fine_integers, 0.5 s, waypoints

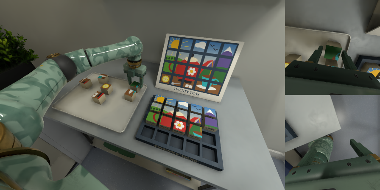R 350 -291 79, 0 0 -100, 0 -100 0, 110. L 597 321 47, -1 0 -100, 6 -100 0, 62. Base. Head 30 45. Camera 193 41 450, 61 35 -71, 50 -87 0
34988,-29116,7911,-31413,-12,26,11000,59717,32137,4728,-31368,-941,149,6161,0,0,0,5252,7853

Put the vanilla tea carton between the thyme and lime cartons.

34938,-29107,7852,-31413,-11,19,11000,59689,32098,4061,-31446,-1072,86,3961,3,-4,0,5245,7855
